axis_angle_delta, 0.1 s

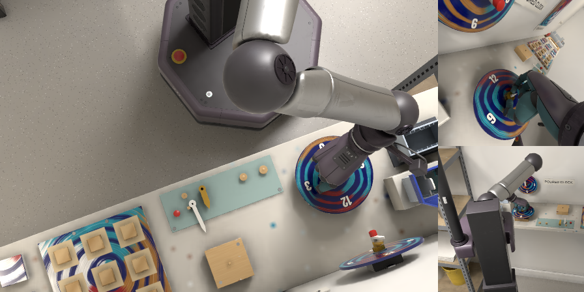R 477 -166 49, 1 0 -100, 8 -100 0, 7, tips 18 31 107, 18 62 108, 7 45 63, -10 42 56, -22 42 51. Base. Camera 411 -420 1320, -10 8 -99, 61 79 1

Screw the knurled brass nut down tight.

position: 0.0 0.3 -0.1; rotation: 0.00 0.00 -1.00 28.0; gripper: 0.0; thumb: 0.0 0.5 -0.3; index: 0.1 -0.6 -0.3; middle: 0.0 0.0 0.0; ring: 0.0 0.0 0.0; little: 0.1 -0.1 0.1
base: 0.0 0.0 0.0
